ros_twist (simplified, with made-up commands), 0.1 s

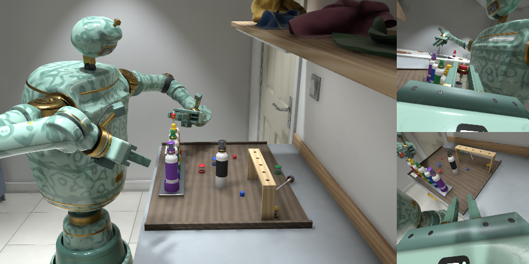R 386 -332 225, 42 71 -57, 86 -51 1, 21. L 307 180 185, -27 -93 26, -96 28 0, 24. Base. Camera 715 -1080 570, -23 92 -32, 97 24 0

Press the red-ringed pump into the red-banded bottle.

right_twist: {linear: {x: 0.000, y: 0.000, z: 0.000}, angular: {x: 0.00, y: 0.00, z: 0.00}}
right_gripper: {position: 0.021}
left_twist: {linear: {x: 0.002, y: 0.001, z: -0.038}, angular: {x: 0.00, y: 0.00, z: 0.00}}
left_gripper: {position: 0.000}
cmd_vel: {linear: {x: 0.000, y: 0.000}, angular: {z: 0.00}}
